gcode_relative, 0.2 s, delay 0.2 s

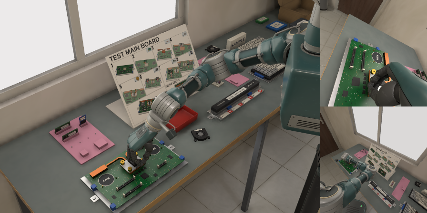R 507 119 853, -8 -4 -100, 81 59 -9, 0, tips 19 47 121, 23 56 124, 7 57 123, -10 40 59, -21 40 54. Base. Camera 191 948 1802, 23 -75 -63, -96 -29 0

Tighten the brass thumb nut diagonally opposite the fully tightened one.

G91 G1 X-0.4 Y0.1 Z-0.1 A0.1 B0.0 C-0.1 S0.0
M100 (middle) 0.1 -1.0 0.2
M100 (ring) 0.0 0.6 -1.2
M100 (little) -0.2 0.4 -1.0
M100 (base) 0.2 -0.3 0.0
